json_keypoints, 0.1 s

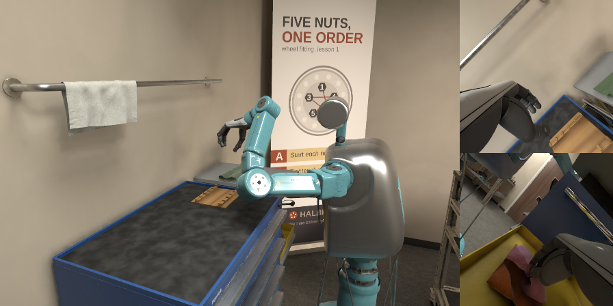R 440 -101 653, -2 36 -93, -4 93 36, 0, tips 15 44 122, 21 57 125, 4 55 124. L 493 275 1178, 31 0 -95, -95 2 -31, 36, tips 15 -21 124, 21 -72 125, 4 -73 125. Base. Camera -36 1286 1439, 45 -86 -24, -89 -46 -1
{"right": {"points": [441.8, -145.2, 764.6, 440.0, -110.8, 649.2, 439.2, -92.2, 656.5], "thumb": [15.2, 44.4, 121.5], "index": [20.6, 57.4, 124.6], "middle": [4.2, 54.7, 123.7]}, "left": {"points": [455.7, 275.7, 1292.2, 466.5, 275.8, 1169.4, 519.7, 274.9, 1186.9], "thumb": [15.1, -21.4, 124.0], "index": [21.0, -72.3, 125.4], "middle": [4.0, -72.6, 125.0]}, "base": [0.0, 0.0, 0.000]}

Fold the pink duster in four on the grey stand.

{"right": {"points": [441.6, -156.4, 759.6, 439.7, -119.0, 645.2, 438.8, -100.6, 653.0], "thumb": [17.7, 63.2, 112.5], "index": [20.0, 41.9, 118.5], "middle": [4.6, 50.0, 121.7]}, "left": {"points": [455.7, 275.6, 1292.2, 466.4, 275.7, 1169.4, 519.7, 274.8, 1186.9], "thumb": [15.2, -21.3, 123.9]}, "base": [0.0, 0.2, 0.000]}
